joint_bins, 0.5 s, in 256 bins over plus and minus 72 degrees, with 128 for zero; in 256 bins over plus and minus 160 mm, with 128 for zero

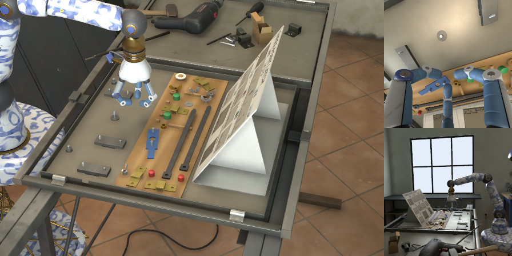R joints 12 13 20 91 -4 77 -32, 489 35 981, -1 0 -100, 76 65 -1, 26, tips 0 -21 133, 18 10 133, -18 10 133. Torso joints 393. Base. Camera 1014 -1362 2024, -20 77 -61, 97 26 1

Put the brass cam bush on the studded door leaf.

118 148 117 111 127 125 187 47 128 128 128 128 128 128 128 128 128 128 128 128 128
